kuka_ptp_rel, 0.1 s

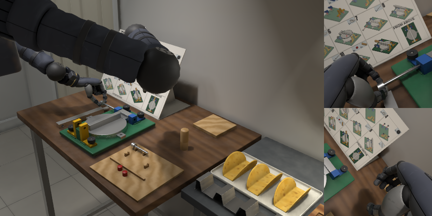R joints 60 50 -77 116 43 -60 46, 511 -140 221, 0 0 -100, 91 42 0, 38, tips 15 21 125, 21 73 125, 4 74 125, -12 74 122, -27 76 109. L joints 41 49 -91 96 -23 -34 117, 515 174 45, 24 -31 -92, -97 2 -26, 4, tips 17 -33 124, 16 -59 126, 7 -45 63, -10 -43 56, -22 -42 51. Torso joints 920. Base. Camera -185 -988 699, 59 66 -46, 75 -66 0

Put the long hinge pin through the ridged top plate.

L: GRIP(0.0)
L: SET_thumb({thumb_x -1.6, thumb_y 0.4, thumb_z 0.3})
